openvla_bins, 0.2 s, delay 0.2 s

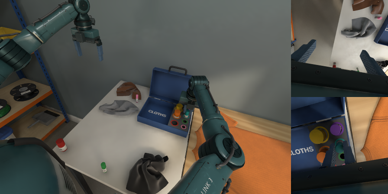R 222 74 745, 3 63 78, 93 26 -25, 19. L -265 -198 678, -5 77 64, 93 26 -24, 110. Base. Camera 605, 5 -77 -64

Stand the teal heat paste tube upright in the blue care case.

128 131 131 128 128 128 35 128 128 128 128 128 128 255 128 128 128
